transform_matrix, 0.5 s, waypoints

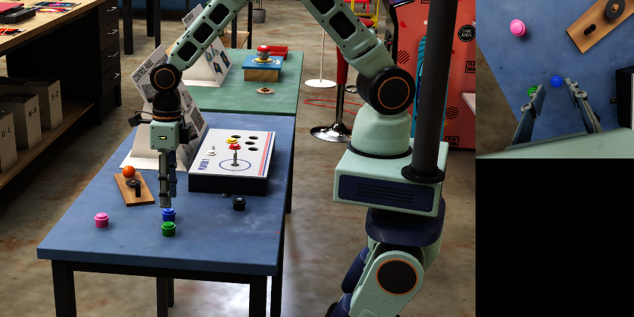R 477 194 930, 0 1 -100, 22 -98 -1, 50. Base. Camera -147 1534 1579, 30 -88 -36, -94 -33 2
matrix: 0.976 0.218 0.001 0.477 0.218 -0.976 0.007 0.194 0.003 -0.007 -1.000 0.930; gripper: 0.050
base: 0.000 0.000 0.000

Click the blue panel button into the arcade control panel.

matrix: 0.975 0.220 0.004 0.478 0.220 -0.975 0.009 0.191 0.006 -0.008 -1.000 0.922; gripper: 0.031
